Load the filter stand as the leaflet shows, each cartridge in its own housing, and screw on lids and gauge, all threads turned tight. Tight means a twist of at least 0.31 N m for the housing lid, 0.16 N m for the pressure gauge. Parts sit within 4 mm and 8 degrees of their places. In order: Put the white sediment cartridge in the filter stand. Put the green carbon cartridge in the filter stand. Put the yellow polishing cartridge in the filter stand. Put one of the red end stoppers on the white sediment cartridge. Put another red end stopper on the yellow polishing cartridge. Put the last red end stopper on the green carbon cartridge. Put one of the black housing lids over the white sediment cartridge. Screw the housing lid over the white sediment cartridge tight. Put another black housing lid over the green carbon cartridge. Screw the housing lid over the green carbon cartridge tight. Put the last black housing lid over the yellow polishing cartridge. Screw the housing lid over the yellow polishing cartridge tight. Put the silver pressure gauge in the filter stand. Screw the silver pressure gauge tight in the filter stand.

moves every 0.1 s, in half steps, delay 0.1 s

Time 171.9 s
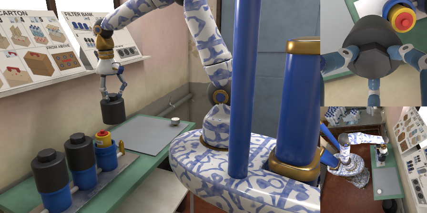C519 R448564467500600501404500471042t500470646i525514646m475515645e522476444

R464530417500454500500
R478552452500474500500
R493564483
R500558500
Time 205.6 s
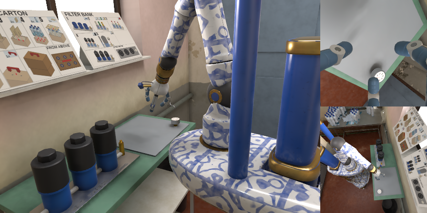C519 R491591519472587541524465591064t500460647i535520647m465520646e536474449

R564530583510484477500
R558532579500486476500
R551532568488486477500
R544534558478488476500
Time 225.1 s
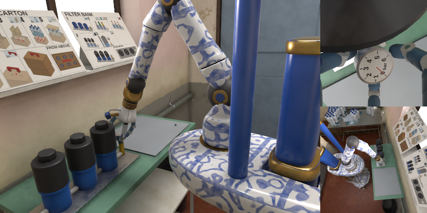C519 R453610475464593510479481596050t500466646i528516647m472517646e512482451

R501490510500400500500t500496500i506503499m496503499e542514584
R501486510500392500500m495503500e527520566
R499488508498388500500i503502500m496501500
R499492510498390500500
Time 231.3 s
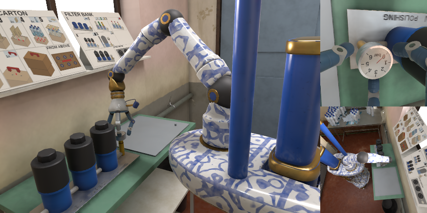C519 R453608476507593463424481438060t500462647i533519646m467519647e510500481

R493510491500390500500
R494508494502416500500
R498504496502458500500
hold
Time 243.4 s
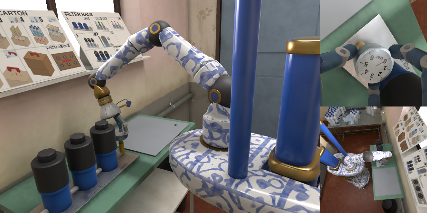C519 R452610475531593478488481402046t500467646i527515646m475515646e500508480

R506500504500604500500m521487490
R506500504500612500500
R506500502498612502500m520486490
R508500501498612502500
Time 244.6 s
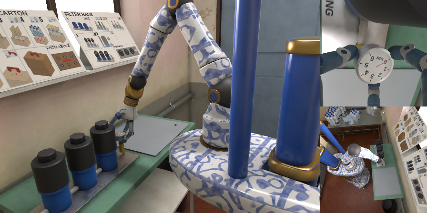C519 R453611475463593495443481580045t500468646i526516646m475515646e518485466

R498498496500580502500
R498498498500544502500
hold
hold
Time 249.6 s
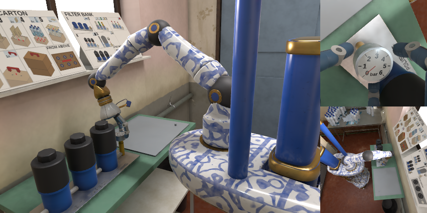C519 R452610475532593479491481402058t500462646i532518647m468519647e500507479

Rt500504500i496498500m504497500
Rt500504500i496498500m504498500
R500500500t500504500i496498500m504498500
Rt500499500i499500500m501500500
R500500500500506500500t500506498i491495497m508495497
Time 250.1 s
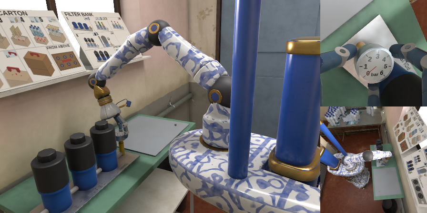C519 R452610475531593479491481402049t500466646i528516647m473516647e500507479

R502500502500544500500t500513496i483490493m517490493
R504502504500586502500t500518494i477487489m522487490
R506500504498608502500i478488490m520488490
R508500503498612502500
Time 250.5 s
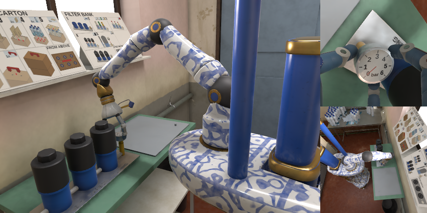C519 R452611475523593471461482410045t500468646i527515646m475515646e503505480

R508500503498612500500m520487490
R508500501498612500500
R508500501498612502500
R506500498498612502500
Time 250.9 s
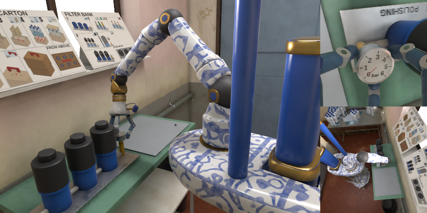C519 R452611475494593463407482468045t500468646i526515646m475516646e512497479

R506500498498612502500
R504500496500612502500
R504500496500612500500
R502500496498610502500m519486491
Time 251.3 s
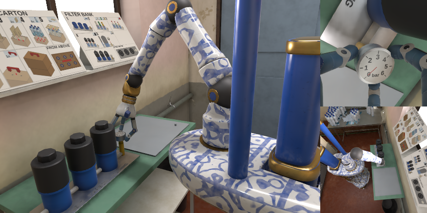C519 R452611475469593480414481547045t500468646i526515646m475516646e518488471

R502498496500604502500
R500498496500596502500
R498498498500570502500
hold
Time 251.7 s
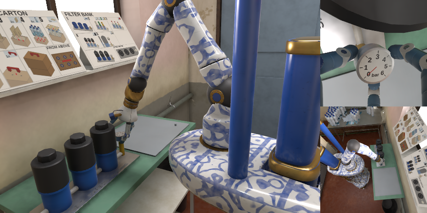C519 R453611475464593507471482594045t500468646i526515646m475515646e514483456

R500498500502506500500
hold
hold
Rt500516495i479489491m518486491
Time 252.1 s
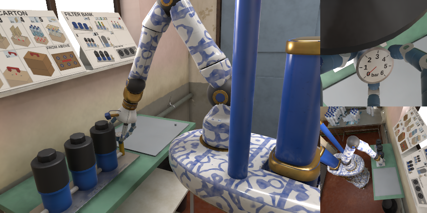C519 R453611475465593512485482597045t500468646i526515646m475515646e512482451

R500498500500502502500t500508498i490495497m509493497
Rt500499500i500499500m500500501
Ri501500500m499501500
R498500500502492500500t500499500i501501500
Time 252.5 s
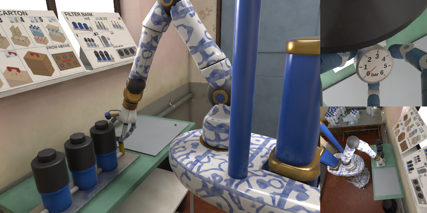C519 R453611475465593512486482597048t500466646i528515647m473516647e512482451

R500498502502456500500t500499499i501501499m499501499
R502494504500420500500t500497500i503501500m498501500e536508573
R501490508500400500500t500496500i506503499m495503500
R499486508500392500500
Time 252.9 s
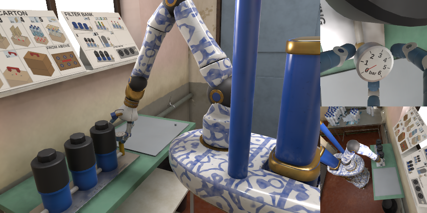C519 R453610475463593498449481584053t500464646i530517647m471517646e516483459

R501488510498390498500t500499501i503502500
R501492510498388498500i500501500
R498498506498388500500
R496500504500390500500
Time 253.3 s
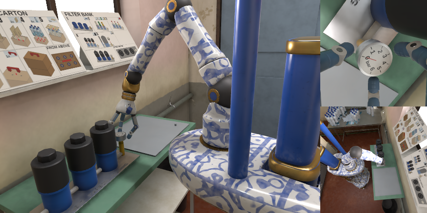C519 R453608476476593471404481520061t500462647i534520646m467519646e518488470

R496502500500390498500t500499500
R492504495500390498500
R491506493500390498500
R491508493500390498500
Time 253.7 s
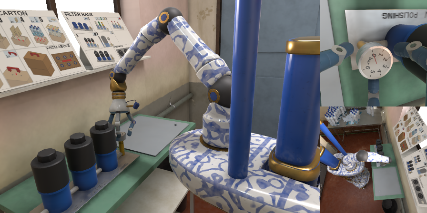C519 R453608476504593463420481443061t500461647i533520646m467519646e511497478

R493510491502390498500
R495512492502392498500
R496508494500424500500
R496502496500468500500
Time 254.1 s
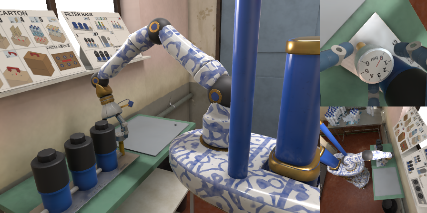C519 R452610475530593477485481403061t500461647i533520646m467519646e500506478

R500500498
hold
Rt500501500i500499500m501500500
Rt500505500i496497500m504498500
R502500500502502500500
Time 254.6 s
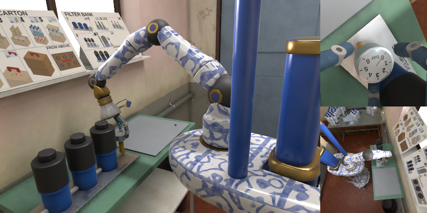C519 R452611475531593479491481402061t500461647i533520646m467519646e499507477

Rt500505500m504497500
R500500498500498500500t500505500i496498500m504498500
Rt500501500i496498500m504498500
R500500498500502500500m504498500
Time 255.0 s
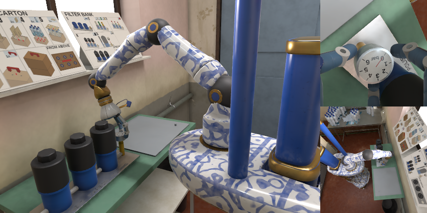C519 R452611475531593480491482402051t500467647i529517646m471517646e499506477

R500500500500502500500t500504499i498499500m502499500
Rt500512497i490494497m510494497
R502500502498532500500t500518494i482489492m518489492
R504500502498576500500t500520493i479487490m521487490
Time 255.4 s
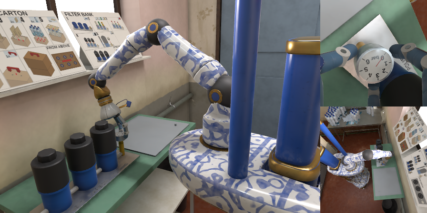C519 R452611475531593480491482402048t500467647i528516647m473516647e499506477

R506500502500602502500
R508500503500610502500
R508500501498612500500
R508500501498612500500
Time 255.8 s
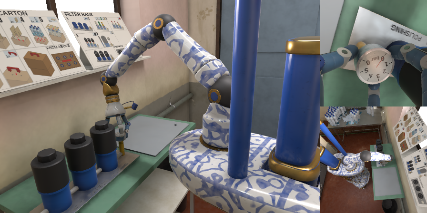C519 R452611475511593465432481429045t500469647i526516646m474516646e506502479

R506500498498612502500
R506500496498612502500
R506500496498612502500
R504498496498612502500
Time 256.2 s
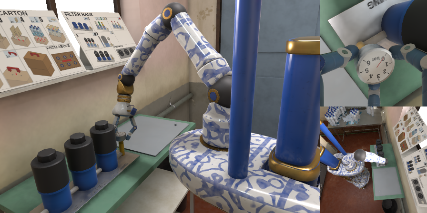C519 R452611475481593468402481502045t500469646i526516646m474516646e515493475

R504498494500612502500
R502498494500610500500
R500498494498604502500
R500498494500598502500
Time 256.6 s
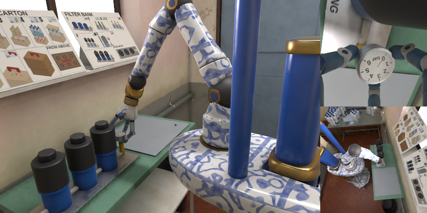C519 R453611475464593492435482574045t500469646i527516646m474516646e517485465

R500498496500580502500
R498498498502544502500t500518493i479486490m518485490
hold
hold
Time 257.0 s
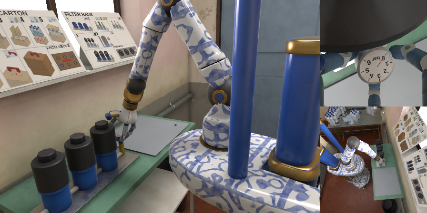C519 R453612475465593511484482597045t500469646i527516646m475516646e512482452

R500498500500500500500
hold
Rt500511496i487491495m512492495
R500498500500502502500t500502499i498499499m502498499
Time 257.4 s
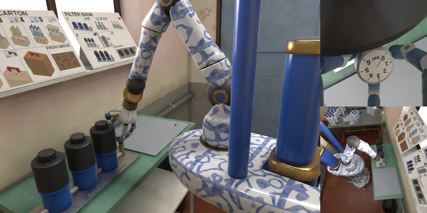C519 R453612475465593512484482597045t500469646i527516646m475515646e511482451

Rt500499500i501500500m499500500
Rt500499500i501501500m499500500
R500496500502482500500t500499500i501501500m499501500
R500494502502442498500t500498500i502501500m498501500
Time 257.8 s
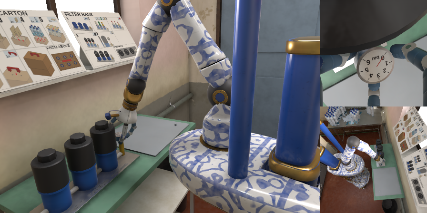C519 R453611475465593512485482597050t500466646i529517646m473517646e512482452

R502492506500410500500t500495500i504502500m495503500
R501490510498396500500t500496500e532516571
R501488510498390500500
R499490508500388500500
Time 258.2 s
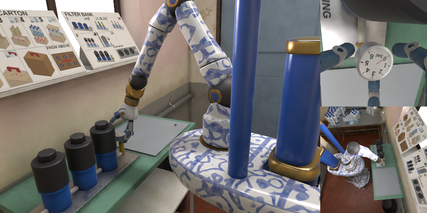C519 R453610475464593492435481574058t500462647i532519647m468519646e518484464

R499494510500388500500
R498498506498390498500
R496502502498390498500
R494504498500390498500
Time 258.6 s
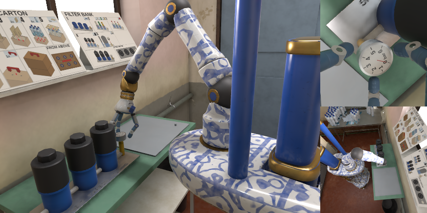C519 R453608476481593467402481502060t500462646i533519647m467520646e516491474

R492506495500390498500
R491506491500390498500
R491508489500390498500
R493510491502390500500
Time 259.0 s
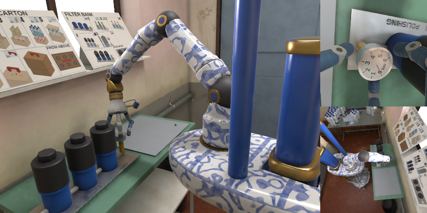C519 R453609475512592464432481429060t500462646i533519647m467520646e507501479

R494510494502402500500
R498506496502440498500
hold
R500502498500498500500
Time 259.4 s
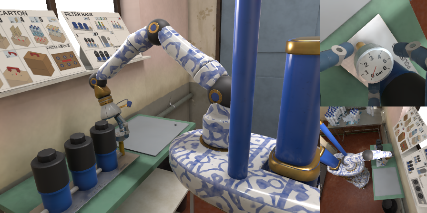C519 R452611475531593479491481402060t500462646i533519647m467520646e499507477

hold
Rt500503500i497498500m502498500
R500498498500502500500t500505500i496497500m503497500
Rt500505500i496497500m503497500
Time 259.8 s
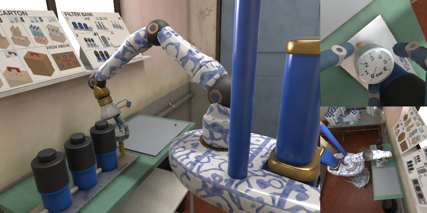C519 R452611475532593479492481402059t500462646i532519647m467519646e499507477

Rt500505500i496497500m504498500
Rt500499500i496498500m504498500
Rt500499500i496498500m504498500
Ri500501500m504498501
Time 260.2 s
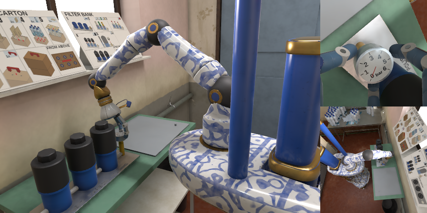C519 R452611475531593479491481402050t500465647i528516647m472516646e499507477

Rt500502499i498499499m501500500
R500500500500510500500t500509497i489494496m509495496
R502502502500550500500t500516495i481489492m517490492
R504502504500590502500t500519494i477487489m521488490
R506500504500608502500t500518494i478488490m520488491
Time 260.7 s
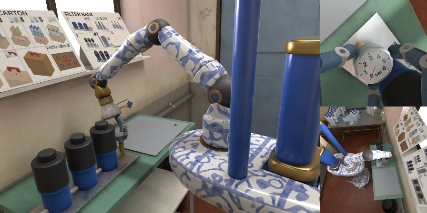C519 R452611475528593475476481405046t500467646i526515646m474515646e500506478

R506500502500610500500
R506500502498610500500
R508500501498612502500
R508500499498612502500
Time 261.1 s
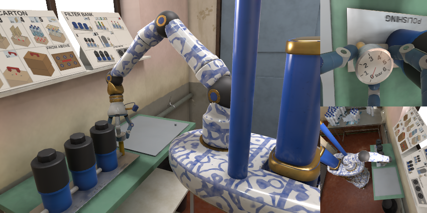C519 R452611475501593463415482451045t500468646i525515646m475516646e509499479

R506500498498612502500
R506500496498612502500
R506500496500608500500
R504498496500592500500t500515495m519485490
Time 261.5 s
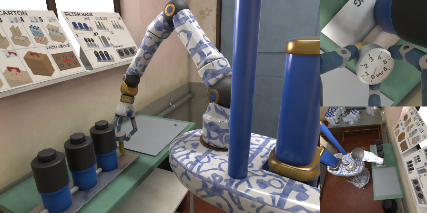C519 R452611475473593474407481530045t500468646i526515646m475517646e517490473

R502498496500576502500
R502498498500570502500i474493490m516479490
R504498498500570502500t500515495i474498491m514475489
R502498498500568500500i473502491m513474490
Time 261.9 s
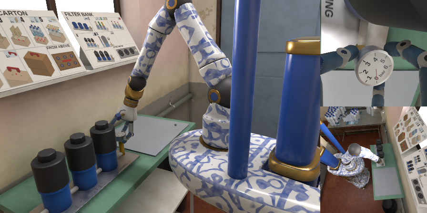C519 R452612475463593493440482578045t500469645i528507645m479522646e517485464

R504498500500562500500i473506491m511472490
R506496500500540502500t500515495i474508492m509469490
Ri476510493m508467489
hold
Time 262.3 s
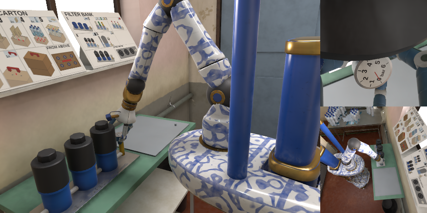C519 R451612475463593508474481595042t500469645i524504644m481525646e513483456

hold
R502498500500500500500t501517494i480504492
hold
Ri484499493
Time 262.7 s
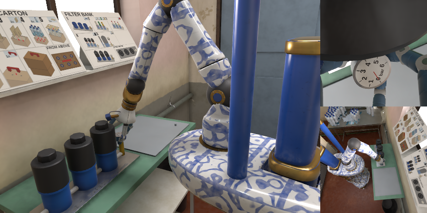C519 R451612475463593508474481595041t500468646i518515645m481523646e513483456

R506498496i491493496
R502498500500500500500
Ri492492496
hold
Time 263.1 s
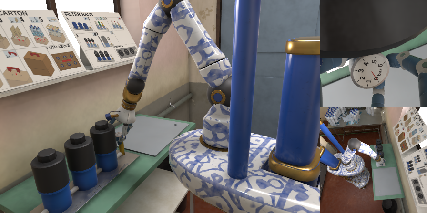C519 R451612476463593508473481594041t500466646i514518644m481521645e513484456

Ri494492497
R500498500500500500500
Ri495492497m508472490
R502500498
Ri497492497m508473490
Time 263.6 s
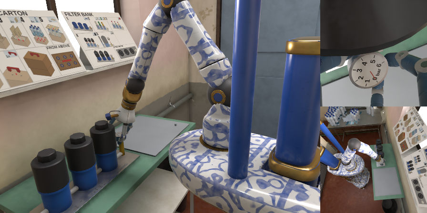C519 R450612476463593508472481594040t500465646i514516644m480519645e512484456

hold
R506498496500504500500t500510497i498496499m507489496
R513498493498510500500t500501500i499500500m500500501
R515496491t500499500i500501500m499500500
R513496493500504498500t500498500i500500499m497499500
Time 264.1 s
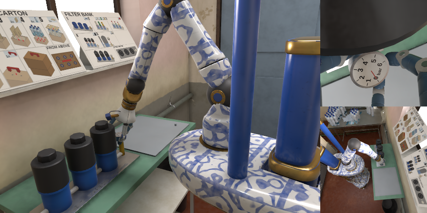C519 R451612476463592508475481595043t500465646i516517645m481522646e513483456

R506498496t500497500i498498498m497498499
Rt500497500i497498498m497499500
R502488498t500496500i506500499m491501500
R502472498t500498500i511501499m490501500
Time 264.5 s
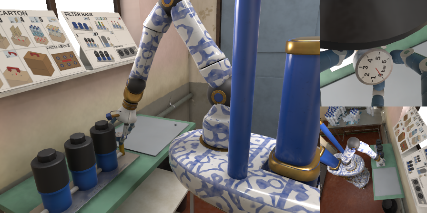C519 R452612475464593509477482596050t500462647i521521646m477522646e513483454

R500452498t500501500i512501500m492498501
R500438498i508499501m496497501
R500422500i503498501
R498408500502500498500
